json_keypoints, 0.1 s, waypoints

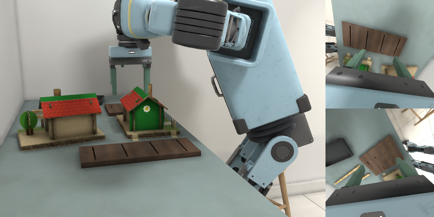R 458 -274 187, -1 0 -100, -100 0 1, 89. L 335 333 187, 0 0 -100, 91 40 0, 80. Base. Camera 131 1233 361, 12 -96 -24, -99 -13 1
{"right": {"points": [459.7, -273.5, 306.9, 513.0, -273.9, 186.3, 403.6, -273.9, 187.6]}, "left": {"points": [334.7, 333.3, 306.5, 380.5, 353.0, 186.4, 289.0, 312.5, 186.6]}, "base": [0.0, 0.0, 0.000]}

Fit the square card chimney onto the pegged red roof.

{"right": {"points": [459.8, -272.9, 306.7, 513.0, -273.4, 186.0, 403.6, -273.4, 187.3]}, "left": {"points": [317.7, 389.6, 306.6, 363.6, 409.1, 186.5, 271.8, 369.2, 186.7]}, "base": [0.0, -0.2, 0.000]}
